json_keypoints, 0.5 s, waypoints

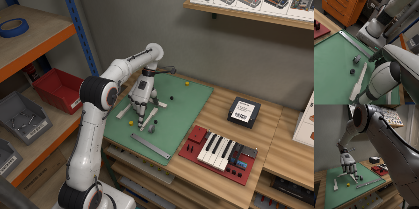R 556 30 929, -2 -2 -100, -100 2 2, 99, tips 22 -15 175, 21 148 176, 9 62 106, -14 58 94, -30 56 84. Base. Camera -86 -450 1801, 58 38 -71, 47 -88 -9
{"arm": {"points": [558.7, 32.1, 1049.4, 615.2, 28.4, 928.0, 496.1, 30.7, 930.9], "thumb": [21.7, -15.5, 175.3], "index": [21.3, 148.2, 176.3], "middle": [9.0, 61.8, 105.8], "ring": [-14.4, 57.6, 93.6], "little": [-30.2, 55.9, 84.3]}, "base": [0.0, 0.0, 0.000]}

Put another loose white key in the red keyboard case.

{"arm": {"points": [558.5, 31.2, 1038.6, 616.3, 30.6, 917.7, 496.8, 32.6, 919.6], "thumb": [21.7, -15.6, 175.5], "index": [21.4, 148.3, 176.1], "middle": [9.0, 61.8, 105.9], "little": [-29.8, 56.0, 84.4]}, "base": [-0.1, -0.1, 0.000]}
